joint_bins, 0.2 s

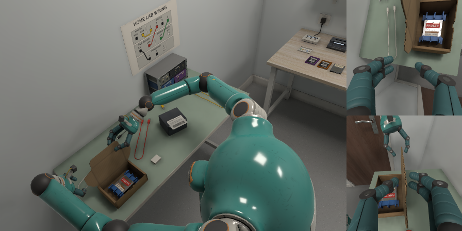R joints 65 64 -54 99 107 -31 55, 575 -94 206, 42 78 -46, 89 -44 7, 20, tips 0 -20 145, 12 19 146, -12 16 147. L joints 78 23 -12 45 58 -94 1, 654 105 155, 10 -48 -87, -93 26 -25, 45, tips 0 32 145, 12 -31 147, -12 -31 147. Torso joints 473. Base. Camera 12 481 1077, 30 -65 -70, -94 -32 -9

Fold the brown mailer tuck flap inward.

128 128 128 128 128 128 128 26 128 130 128 128 126 128 128 126 128 128 128 128 128 128 128 128 92 128 128 128 128 128 128 128 128 128 128 128 128 128
